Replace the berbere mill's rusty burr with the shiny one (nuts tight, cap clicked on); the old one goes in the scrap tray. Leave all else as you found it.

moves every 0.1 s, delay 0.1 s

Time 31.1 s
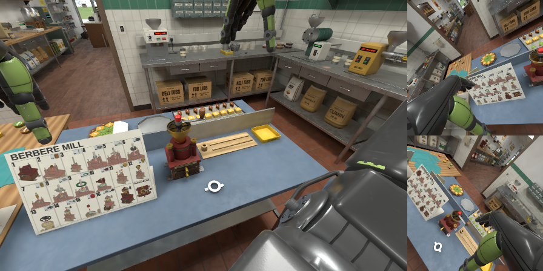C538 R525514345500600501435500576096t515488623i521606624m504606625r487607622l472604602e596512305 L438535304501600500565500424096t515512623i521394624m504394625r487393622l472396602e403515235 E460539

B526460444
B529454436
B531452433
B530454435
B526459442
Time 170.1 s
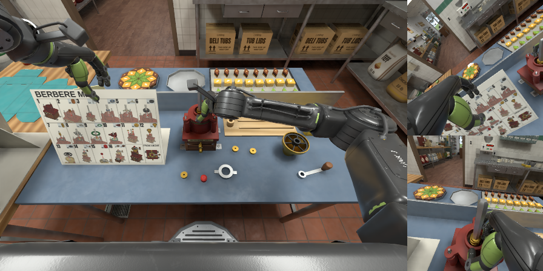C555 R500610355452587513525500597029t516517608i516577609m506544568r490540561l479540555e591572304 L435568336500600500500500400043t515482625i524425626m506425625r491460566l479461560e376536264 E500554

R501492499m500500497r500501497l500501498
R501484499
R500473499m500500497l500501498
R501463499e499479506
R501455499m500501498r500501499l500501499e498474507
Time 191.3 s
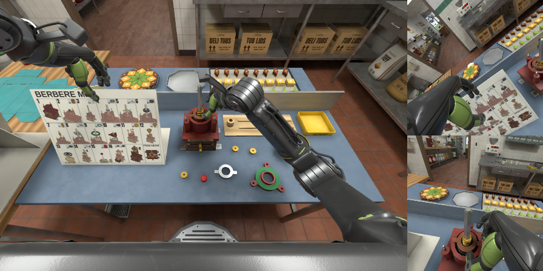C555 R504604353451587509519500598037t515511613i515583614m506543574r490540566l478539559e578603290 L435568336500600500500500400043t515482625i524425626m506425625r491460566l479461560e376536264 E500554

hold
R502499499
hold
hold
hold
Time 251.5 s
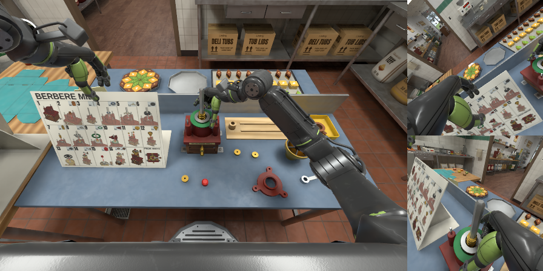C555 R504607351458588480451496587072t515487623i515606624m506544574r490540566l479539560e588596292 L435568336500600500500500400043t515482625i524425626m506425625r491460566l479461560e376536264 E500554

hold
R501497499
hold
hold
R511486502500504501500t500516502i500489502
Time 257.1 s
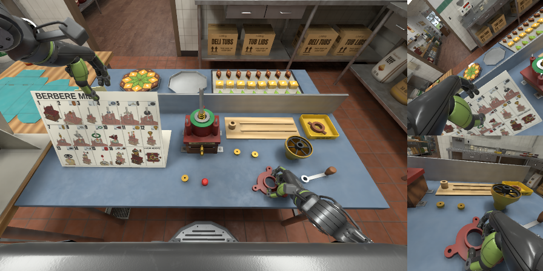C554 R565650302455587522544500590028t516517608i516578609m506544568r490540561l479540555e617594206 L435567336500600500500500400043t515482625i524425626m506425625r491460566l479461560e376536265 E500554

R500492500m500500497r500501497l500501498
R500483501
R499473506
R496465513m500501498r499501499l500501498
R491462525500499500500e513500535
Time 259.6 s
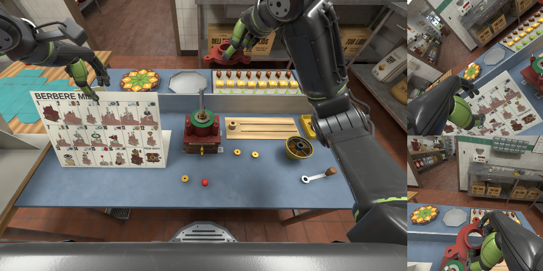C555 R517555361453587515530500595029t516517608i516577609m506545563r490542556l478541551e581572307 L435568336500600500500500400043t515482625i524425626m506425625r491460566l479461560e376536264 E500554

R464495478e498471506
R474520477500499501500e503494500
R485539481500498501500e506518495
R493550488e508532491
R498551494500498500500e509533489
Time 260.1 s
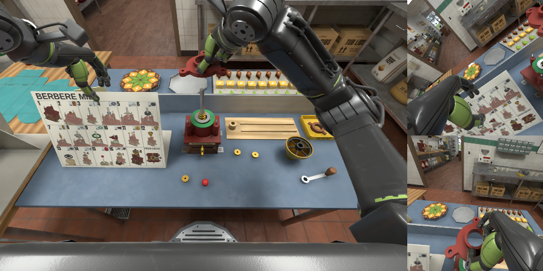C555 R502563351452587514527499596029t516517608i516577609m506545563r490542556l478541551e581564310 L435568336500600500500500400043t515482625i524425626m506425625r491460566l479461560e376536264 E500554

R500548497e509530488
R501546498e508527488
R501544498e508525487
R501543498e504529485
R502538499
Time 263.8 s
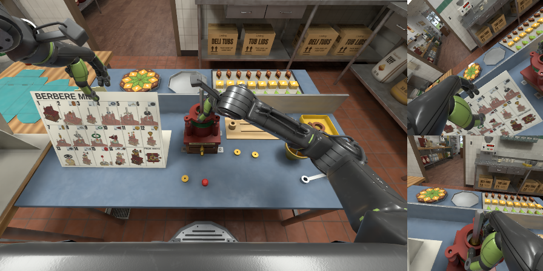C555 R502605351450586512526501597029t516517608i516578609m506545562r490543556l478541551e587590296 L435568336500600500500500400043t515482625i524425626m506425625r491460566l479461560e376536264 E500554

hold
R501501498
R501504498
R501506499
R501506499
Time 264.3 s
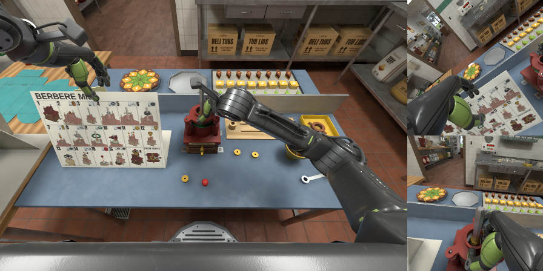C555 R502607350450586512526501597029t516517608i516578609m506545562r490543556l478541551e588591296 L435568336500600500500500400043t515482625i524425626m506425625r491460566l479461560e376536264 E500554

R501504498
R501503498
R501504499
R501503499
R501501498
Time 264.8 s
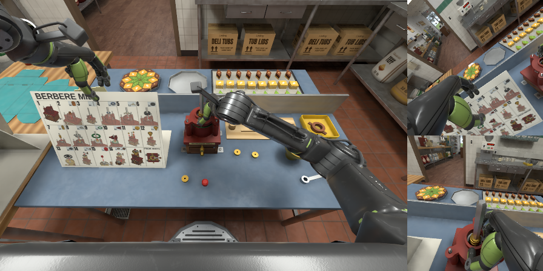C555 R502610350450586512526501597029t516517608i516578609m506545562r490543556l478541551e588593295 L435568336500600500500500400043t515482625i524425626m506425625r491460566l479461560e376536264 E500554

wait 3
Rt501505499i500494499
Rt501500500i500499500
R501497499t500499502i500501502
R501494499
R501490499
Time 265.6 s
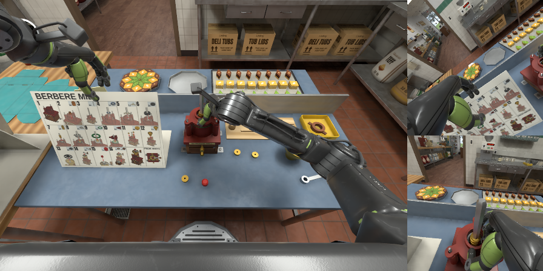C555 R502610350450586512526501597031t516516609i516579610m506545562r490543556l478541551e588593294 L435568336500600500500500400043t515482625i524425626m506425625r491460566l479461560e376536264 E500554

R501485499
R502481499
R502476499t499498500i499501500m500499505r500498503l500500503e499487509
R501479499m500499506r500497504l500499503
R501489499t499497500m500501507r500498507l501498506
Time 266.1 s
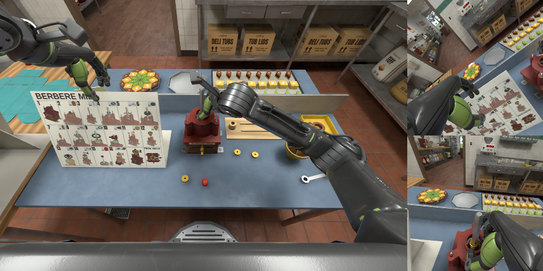C555 R502602350450586512526501597031t516516610i516579611m506545563r490543557l478541551e587589297 L435568336500600500500500400043t515482625i524425626m506425625r491460566l479461560e376536264 E500554

R501497499i500501500m500500506l500499503
Rm500500505r500500504
Rm500499504r500500502l500500502
Rt500499501i500501502m500499503
Rt501495507i501507508m499500513
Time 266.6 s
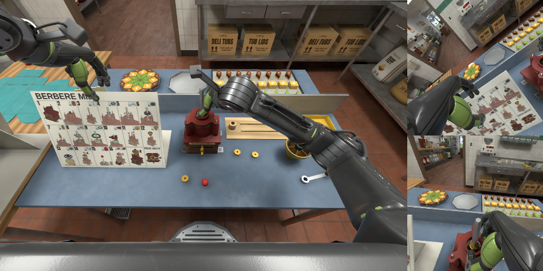C555 R502599350450586512526501597034t515513610i515581611m506544573r490540564l478540557e587588298 L435568336500600500500500400043t515482625i524425626m506425625r491460566l479461560e376536264 E500554

Rt503487512i503516513m499513534r500500501
Rt499480512i505520511m499544548l501500501
Rt499481506i506514505m501558538r500500501
Rt499487501i504505501m501545517l500500501
Rt500494499i504503499m501527502
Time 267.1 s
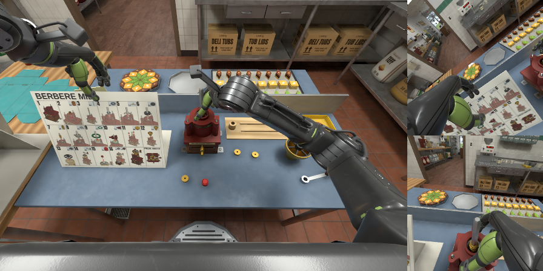C555 R502599350450586512526501597089t515492624i521603625m506589626r490540566l479540559e587588298 L435568336500600500500500400043t515482625i524425626m506425625r491460566l479461560e376536264 E500554

hold
hold
hold
R517496494500501498500t500515502i500492500m500490500
R534495488499502495500t500518502i500489500m500488500
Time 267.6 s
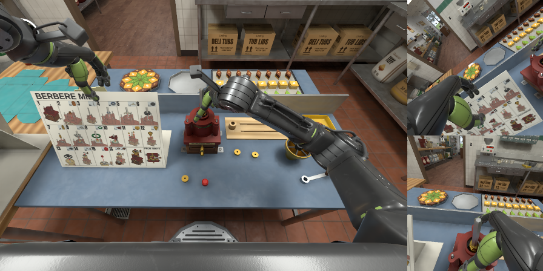C555 R502599350451586512526501597096t515488623i524603625m506606625r490540566l478540559e587588298 L435568336500600500500500400043t515482625i524425626m506425625r491460566l479461560e376536264 E500554

R543503484497503492500m500488500
R546514483496503491500t500511500i500490500m500488500
R546521483496503490500t500511500i500488500m500488500e531496481
R545524484496504489500t500512500i500488500m500488500e529495480
R543526484496504488500t500509500i500489500m500488500e525497480
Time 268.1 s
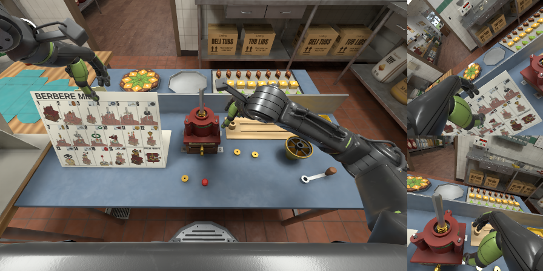C555 R526605342466593510532502595058t515511625i524584626m506585625r490540566l478540559e602586291 L435568336500600500500500400043t515482625i524425626m506425625r491460566l479461560e376536264 E500554

R542528484496504488500t500502500i500500499m500498500e523498479
R541530485496504488500t500508499i500497500m500496499r500500498l501500499
R539532487496504488500t500500499i500498500m500498500r500500501l501500500
R535537487496503489500t500508499i500493500m500493499r500500499l500500499
R531541489496503490500t500501500i500499500m500499500r500500501l500500501
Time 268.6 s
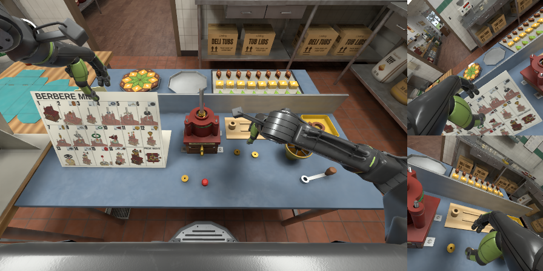C555 R549622334488599504539501592042t515520624i524577625m506577625r490540565l479540559e614585279 L435568336500600500500500400043t515482625i524425626m506425625r491460566l479461560e376536264 E500554

R523543491497503491500t500498500i500499500m500499500
R514540494498503493500i500501500
R506524497499501496500e497506498
R501507499e499500501
R500500499e500499501
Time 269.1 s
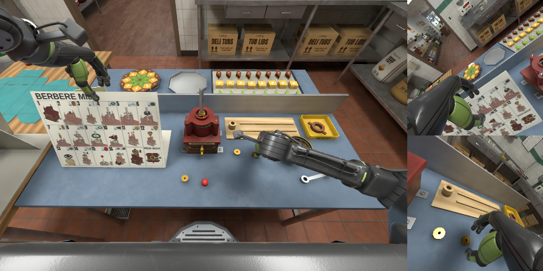C555 R558641331500600500542500591042t515518624i524575625m506575625r490540566l479540559e616589272 L435568336500600500500500400043t515482625i524425626m506425625r491460566l479461560e376536264 E500554

R500499499
R501500499t500505500i500495500m500496500
R500508500
R500517500i500495500m500496500
R500519500t500503500i500495500m500496500
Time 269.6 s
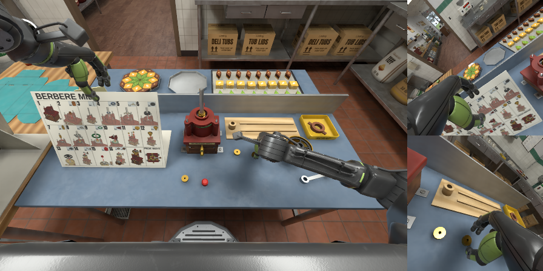C555 R558644331500600500542500591034t515522624i524571625m506572625r490540566l479540559e616590273 L435568336500600500500500400043t515482625i524425626m506425625r491460566l479461560e376536264 E500554

R500516499t500503500i500495500m500496500
R500509499t500503500i500495500m500496500
Rt500503500i500495500m500496500
Rt500503500i500495500m500496500
Rt500503500i500495500m500496500
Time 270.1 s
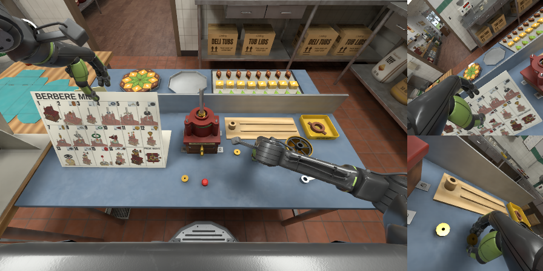C555 R558650331500600500543500591024t515526624i524564626m506566625r490540566l479540559e614592271 L435568336500600500500500400043t515482625i524425626m506425625r491460566l479461560e376536264 E500554

Rt500499500i500500499m500496500
Ri500501499m500496500
Rm500495500
Rt500501500m501500500
Rt500506499i499498500m500499499
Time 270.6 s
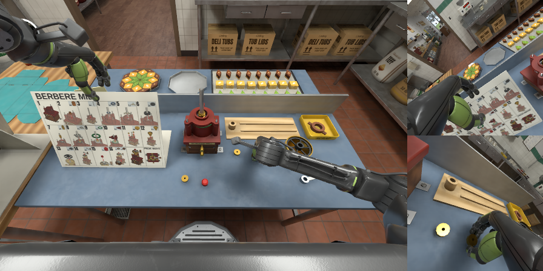C555 R558650331500600500543500591023t515524624i524564625m506560626r490540566l479540559e614592271 L435568336500600500500500400043t515482625i524425626m506425625r491460566l479461560e376536264 E500554

Rt500508499i499497500m500499499r500500497l500500497
hold
Rt500507499m500496499r500500497
R500500499t500508498i500496499m500495498r500500497l501501498
Rt501509498i500495499r500500497l501501498
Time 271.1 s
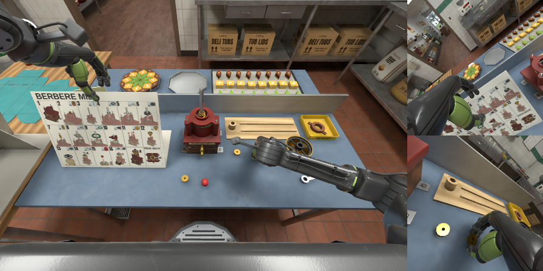C555 R558649331500600500543500591020t515527624i523563625m506561625r490540563l479540557e615592271 L435568336500600500500500400043t515482625i524425626m506425625r491460566l479461560e376536264 E500554

Rl501501498
Rt501510498i499495499m500494498r500500497l500500498
Rl500500498
hold
R500496499r500501498l500501498
R500489499
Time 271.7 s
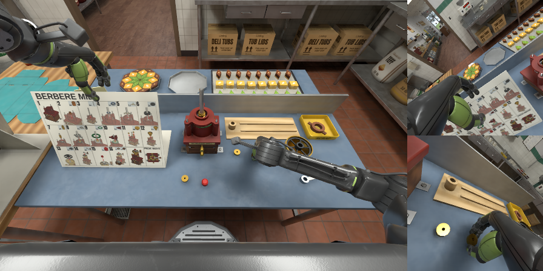C555 R558649331500600500543500591020t515527624i524562625m507561625r490540559l479541553e614592271 L435568336500600500500500400043t515482625i524425626m506425625r491460566l479461560e376536264 E500554

R499480500
R498472500t500511497i499495498r499501499l500501499
R493465502e499490513
R484459504500499500500e492491521
R477457506r500501499e484494526
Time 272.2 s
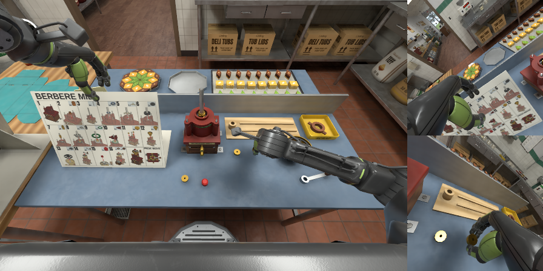C555 R555636332500600501542500591019t515527624i524562625m507561625r490542557l478542551e615589275 L435568336500600500500500400043t515482625i524425626m506425625r491460566l479461560e376536264 E500554

R473458507499498500500m499494498e479495529
R471459507t501513497i499494498r500501499e475493531
R470459507500498500500
R470460508500498500500m500494497e472484532
R469461508500498500500e475470534
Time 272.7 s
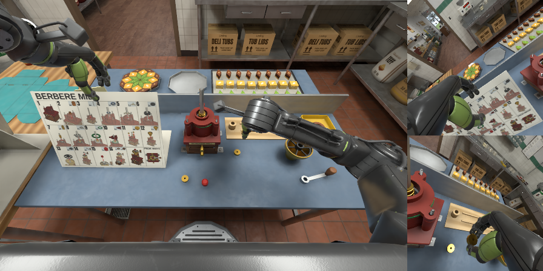C555 R540613336500600500539500592019t515527624i523562625m506560625r490543556l478542551e603585290 L435568336500600500500500400043t515482625i524425626m506425625r491460566l479461560e376536264 E500554

R469462508500498500500t501510498i500495499m500495498e477460533
R468463508500498500500e476454530
R466466508500498500500t501512497e473453526
R463471509500498501500i499494498m500494497e471454521
R471488507t500513497e477464513
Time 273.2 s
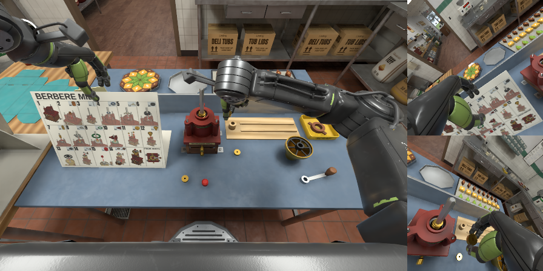C555 R522595341500600500536500593019t516527624i524562625m506561625r490543556l478542551e589564307 L435568336500600500500500400043t515482625i524425626m506425625r491460566l479461560e376536264 E500554

R486510503t501514496i498493498m500493497e492479505
R498518500e500489501
R503510499
Rm499493497
hold
